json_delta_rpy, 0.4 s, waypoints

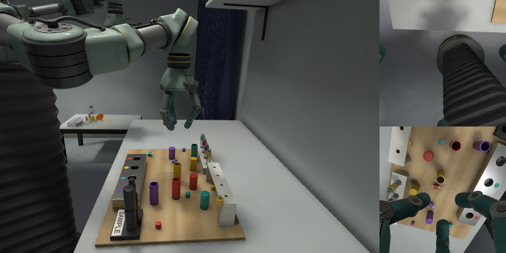R 420 -520 200, 0 0 -100, -74 67 0, 37, tips 0 -26 147, 23 13 146, -23 13 146. L 452 -25 360, 0 0 -100, 0 -100 0, 142, tips 0 82 147, 71 -41 147, -71 -41 147. Base. Camera 76 -1011 400, 58 74 -33, 79 -61 4

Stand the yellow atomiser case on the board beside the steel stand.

{"right": {"position": {"x": 6.5, "y": 4.1, "z": -107.1}, "grip": 0.25, "thumb": {"thumb_x": 0.0, "thumb_y": 1.1, "thumb_z": 0.0}, "index": {"index_x": -0.9, "index_y": -0.3, "index_z": 0.1}, "middle": {"middle_x": 0.9, "middle_y": -0.3, "middle_z": 0.1}}, "left": {"position": {"x": 0.0, "y": -0.1, "z": 0.0}, "rotation": {"roll": -0.1, "pitch": 0.0, "yaw": 0.0}}, "base": {"forward": 0.1, "left": 0.2, "turn_left": 0.0}}
